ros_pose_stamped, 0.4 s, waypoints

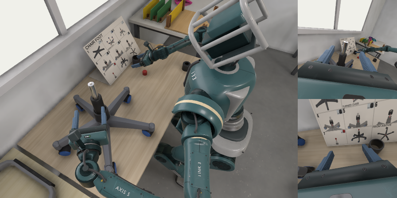R 549 -197 137, 83 13 -55, 16 -99 1, 88. L 381 384 419, 62 -79 -3, -79 -62 0, 78. Base. Camera 39 607 955, 28 -54 -79, -89 -46 0
right_pose: {position: {x: 0.5488, y: -0.1969, z: 0.1366}, orientation: {x: -0.877, y: -0.071, z: -0.474, w: 0.034}}
right_gripper: {position: 0.0882}
left_pose: {position: {x: 0.3807, y: 0.3842, z: 0.4191}, orientation: {x: 0.645, y: -0.315, z: 0.627, w: 0.304}}
left_gripper: {position: 0.0776}
base: {forward: 0.0000, left: 0.0000, turn_left: 0.000}

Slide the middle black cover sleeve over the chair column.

right_pose: {position: {x: 0.5873, y: -0.3143, z: 0.0904}, orientation: {x: -0.868, y: 0.033, z: -0.495, w: -0.021}}
left_pose: {position: {x: 0.3809, y: 0.3840, z: 0.4191}, orientation: {x: 0.645, y: -0.315, z: 0.627, w: 0.304}}
